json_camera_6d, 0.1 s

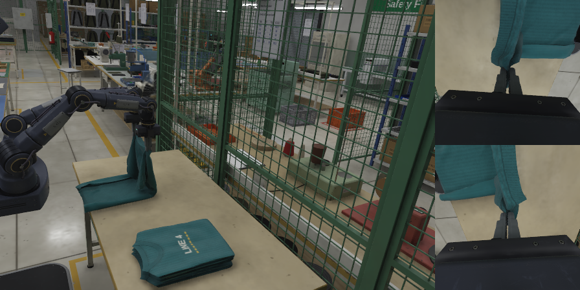R -345 18 1644, -7 93 35, 87 -11 48, 3. L -455 -61 1833, -8 93 35, -87 10 -48, 4. Base. Camera 904, 8 -93 -35
{"right": {"position": [-0.345, 0.018, 1.644], "rotation": [-0.487, -0.344, 0.803, 0.870, -0.113, 0.480], "gripper": 0.003}, "left": {"position": [-0.455, -0.061, 1.833], "rotation": [0.488, 0.342, -0.803, -0.869, 0.104, -0.483], "gripper": 0.004}, "base": [0.000, 0.000, 0.000]}

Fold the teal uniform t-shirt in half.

{"right": {"position": [-0.343, 0.017, 1.644], "rotation": [-0.487, -0.344, 0.803, 0.870, -0.115, 0.479], "gripper": 0.000}, "left": {"position": [-0.453, -0.063, 1.834], "rotation": [0.488, 0.343, -0.803, -0.869, 0.106, -0.483], "gripper": 0.002}, "base": [-0.003, 0.000, 0.000]}
